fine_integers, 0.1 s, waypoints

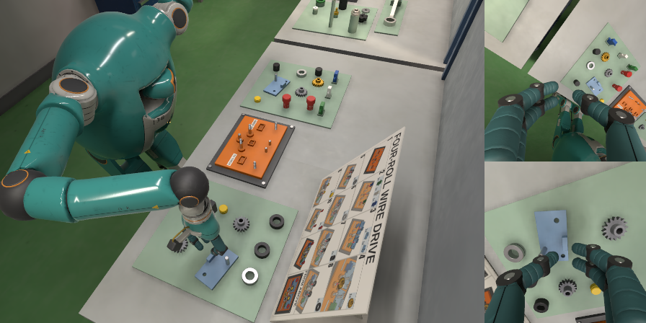R 512 -383 70, 1 1 -100, -97 23 -1, 17, tips 0 -18 145, 12 17 147, -12 17 147. L 387 572 294, 12 -17 -98, 58 -79 21, 19, tips 0 19 146, 12 -17 147, -12 -17 147. Base. Camera 768 -661 786, -31 57 -76, 91 41 -6
51170,-38315,7010,-19362,24585,-18,1741,0,-1765,14510,1152,1686,14653,-1151,1687,14653,38748,57238,29400,27957,9184,988,1867,0,1851,14551,1151,-1739,14678,-1152,-1712,14663,0,0,0

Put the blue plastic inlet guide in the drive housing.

51177,-38319,7008,-19367,24591,-26,1802,0,-1795,14519,1152,1723,14665,-1152,1724,14665,39687,59206,24753,26352,11812,422,1853,0,1890,14525,1151,-1667,14638,-1152,-1715,14676,-13,34,2
